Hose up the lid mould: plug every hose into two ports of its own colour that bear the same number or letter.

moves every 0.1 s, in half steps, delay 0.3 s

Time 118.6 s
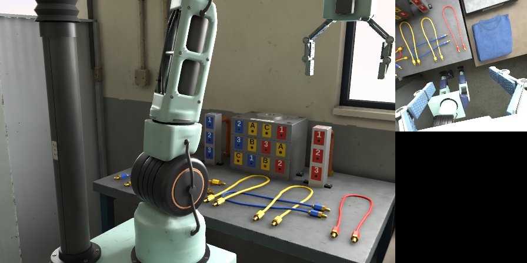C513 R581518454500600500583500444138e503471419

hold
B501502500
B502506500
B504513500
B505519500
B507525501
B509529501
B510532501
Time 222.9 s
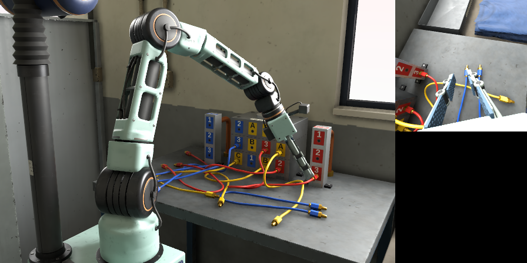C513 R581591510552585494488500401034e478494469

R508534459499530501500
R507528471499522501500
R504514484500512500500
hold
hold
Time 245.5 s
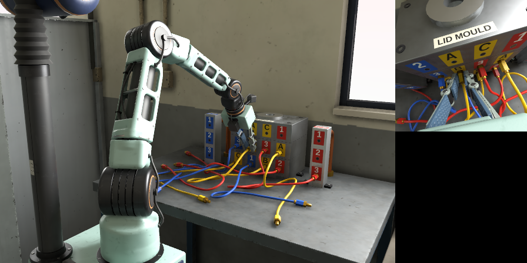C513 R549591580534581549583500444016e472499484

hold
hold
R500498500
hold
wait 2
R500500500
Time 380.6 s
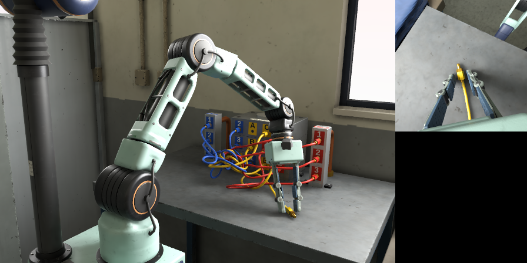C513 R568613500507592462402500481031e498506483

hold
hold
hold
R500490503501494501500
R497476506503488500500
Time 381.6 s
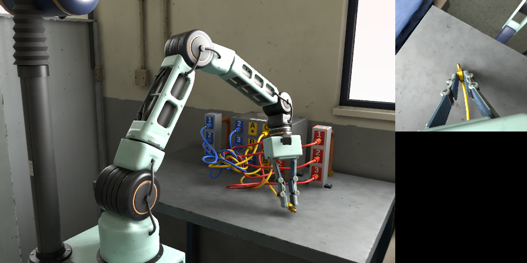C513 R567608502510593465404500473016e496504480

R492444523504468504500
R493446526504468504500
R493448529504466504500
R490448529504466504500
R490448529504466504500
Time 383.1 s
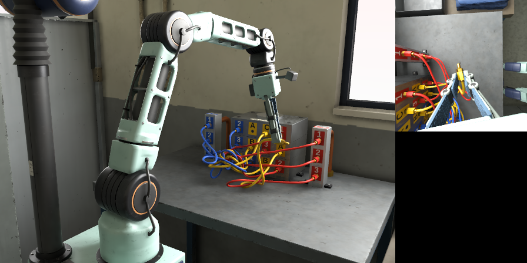C513 R560566524521598492468499405016e485494466

R490478526502466504500
R488480527502466504500
R487482529500466503500
R484484529500466500500
R480486531501466499500
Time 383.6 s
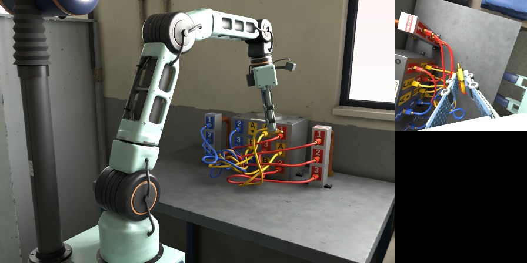C513 R558560532518598500500500400016e486495466

R477488528501466499500
R474490528501466499500
R473492529503466497500
R472496531503468494500
R467500533504468493500
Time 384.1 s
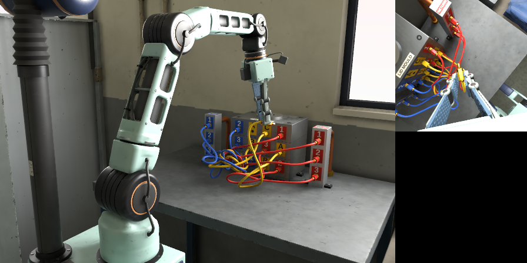C513 R553556540518598506532500405016e485495467

R465508533507468493500
R465518533507468493500
R466534537508468491500
R466548542510468493500
R472556551511470494500
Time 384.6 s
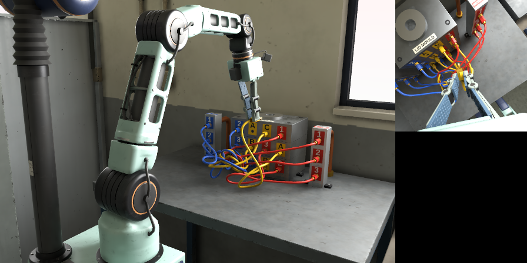C513 R545556549521597515560500420015e481493464

R487560559508472494500
R510550569507480495500
R529536572506490497500
R531518555
R524508536
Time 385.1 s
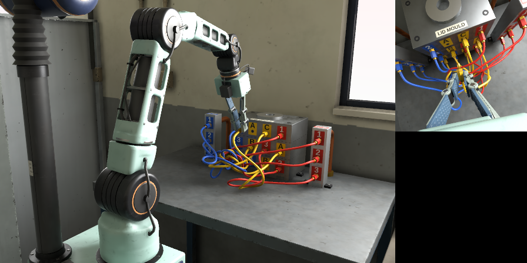C513 R538569561522593529580500440015e480493464

R518500522
R513500515
R506500508
hold
hold
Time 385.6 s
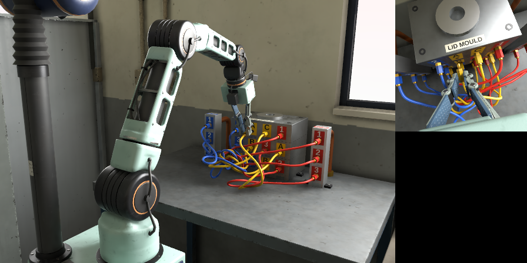C513 R544574574521592532583500444015e487498475

hold
R501500501493500505500
R504500504486500509500
R506502508484500512500
R505500507485500511500
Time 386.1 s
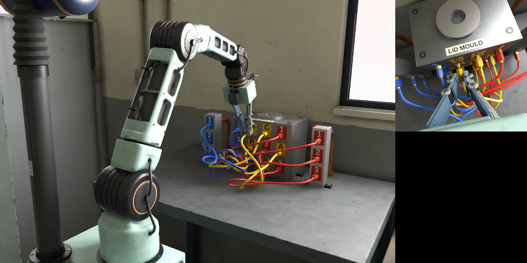C513 R545574575522592532583500444015e488499476

R505500510490502507500
R508500512
R511500515
R509500514
R509500511
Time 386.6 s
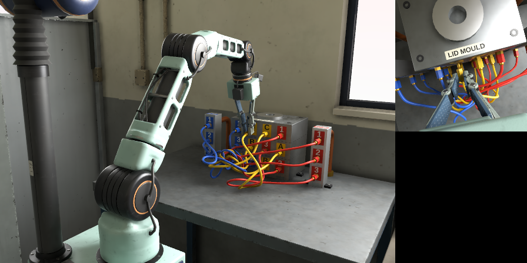C513 R546575577514597520583500444015e494506486

hold
hold
R513500515
R518500522
R521500527
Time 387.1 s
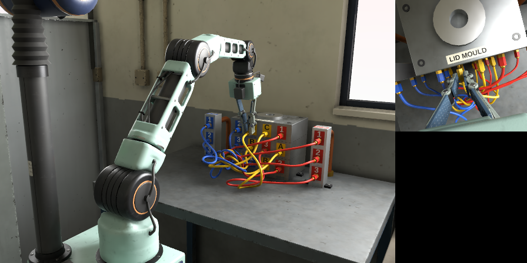C513 R547574579513597518583500444015e496509489

R524502533506500497500
R527502536
R527502538
R526502534
R523502532
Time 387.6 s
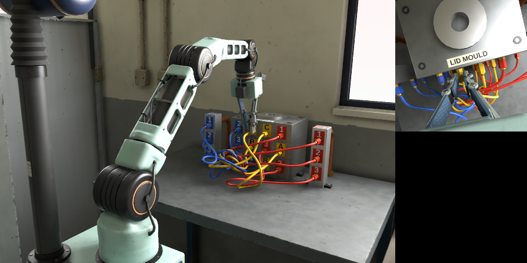C513 R548574580511598516583500444015e498513493

R515502519
R505502507
R500502500
R497502494
hold
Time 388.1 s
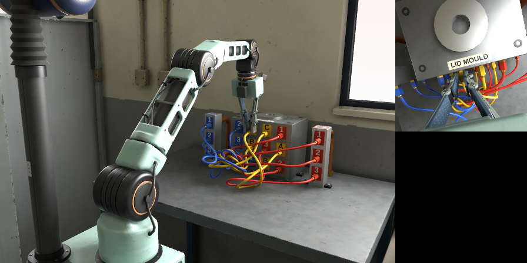C513 R549574581511598516583500444015e499514494

hold
R499500499500500500500 B500500500
hold
hold
hold
R500500500
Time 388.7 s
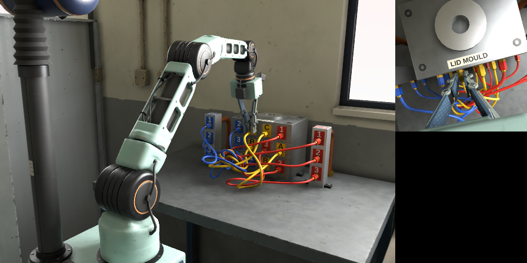C513 R549574581514597519583499444015e497510490

hold
hold
hold
R499500499500500500515
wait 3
R501500501500500500510
R494488492
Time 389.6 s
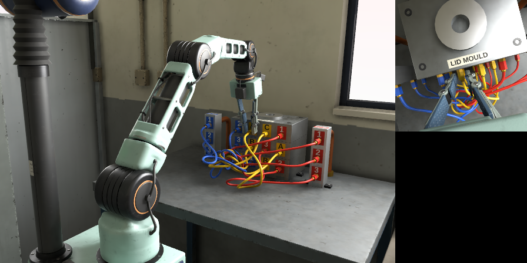C513 R549574581514597519583499444030e497510490

R483472477497502503500
R474458460496502504500
R468452452495500506500
R464450445493500505500
R462448438493500505500
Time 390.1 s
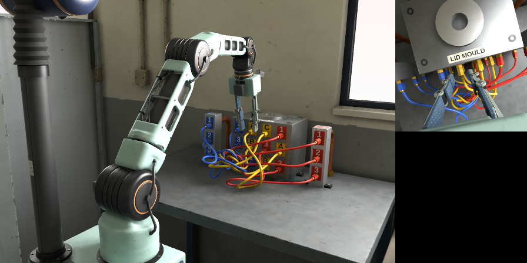C513 R546570577513598518583500444039e496508488

R460450434493500505500
R460452434492500506500
R462456438492500506500
R466460442492500506500
R471466449492500506500
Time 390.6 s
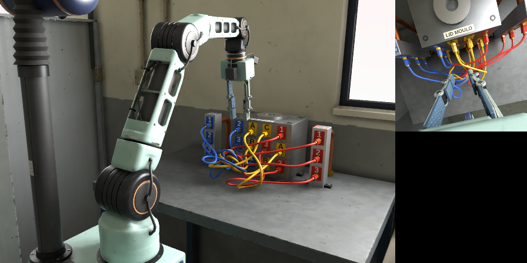C513 R536557561509599513583500444040e488499477

R476472459493500505500
R485484472494500503500
R494492489
hold
hold
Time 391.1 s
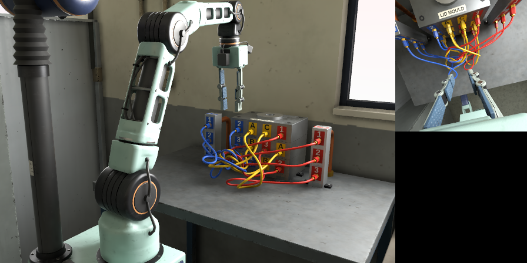C513 R528547547504600507583500444040e482494467

hold
hold
hold
hold
hold
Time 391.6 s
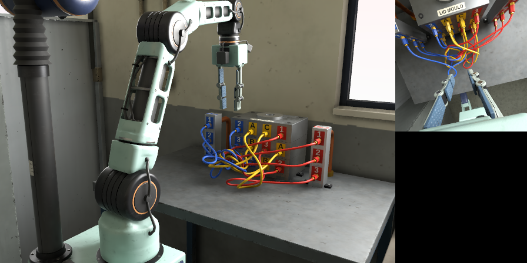C513 R528546547504600506583500444040e482494467

hold
hold
hold
hold
hold
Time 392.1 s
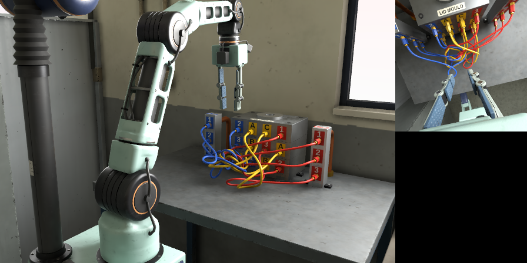C513 R528547547504600506583500444040e482494467

done
